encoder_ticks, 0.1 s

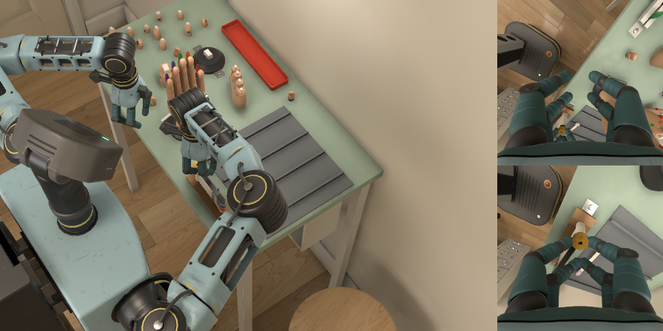R joints 99 -14 -105 75 101 -80 57, 383 137 863, 4 -8 -100, 87 50 0, 17, tips 19 -16 130, 19 17 131, -19 5 130, -19 -5 130. L joints 124 97 -121 137 89 -95 -106, 319 335 900, 0 0 -100, 84 54 0, 23, tips 19 20 131, 19 -20 131, -19 -20 131, -19 19 131. Torso joints 627. Base. Camera -35 -615 2227, 31 43 -85, 80 -59 -1
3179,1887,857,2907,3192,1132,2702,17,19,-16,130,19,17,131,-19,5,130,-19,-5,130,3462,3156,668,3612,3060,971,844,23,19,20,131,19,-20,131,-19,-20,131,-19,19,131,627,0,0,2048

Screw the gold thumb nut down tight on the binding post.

3185,1887,853,2907,3206,1133,2767,2,19,6,119,19,-17,111,-19,-25,108,-19,25,108,3462,3156,668,3613,3060,971,844,23,19,20,131,19,-20,131,-19,-19,131,-19,19,131,626,0,0,2048
